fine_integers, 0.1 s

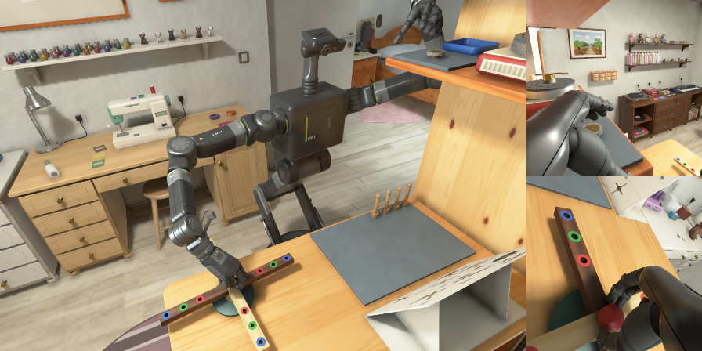R 385 -562 82, 0 0 -100, 77 64 0, 37, tips 15 21 125, 24 73 125, 6 73 125, -10 40 66, -22 39 59. L 331 113 680, 15 -74 -65, -88 21 -43, 96, tips 15 12 123, 21 -106 124, 4 -106 125, -13 -107 122, -28 -104 102. Base. Camera 968 -710 848, -75 37 -55, 48 88 -7
38477,-56205,8189,-13346,-28422,-36,3729,1457,2055,12480,2392,7264,12514,640,7304,12546,-1001,4030,6582,-2157,3858,5941,33129,11283,68006,14257,-21762,11033,9600,1506,1202,12308,2108,-10566,12424,401,-10620,12530,-1252,-10691,12154,-2812,-10437,10222,0,0,0

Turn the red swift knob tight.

38534,-56082,8101,-6081,-30851,-17,3733,1474,2063,12482,2391,7269,12512,592,7285,12541,-1002,4030,6596,-2133,3861,5946,33180,11277,67993,14250,-21743,11037,9600,1503,1201,12308,2109,-10565,12424,401,-10619,12530,-1253,-10691,12154,-2813,-10436,10222,-19,-18,-1
